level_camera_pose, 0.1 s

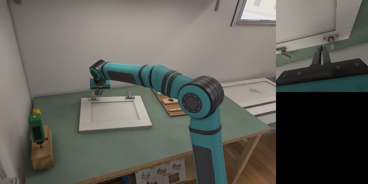R -182 613 1012, -9 88 46, -98 0 -20, 8. Base. Camera 1512, 4 50 86, 100 -8 0
R455653503491588546402500480008 B500500500

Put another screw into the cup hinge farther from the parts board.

R451659503490588546402500480000
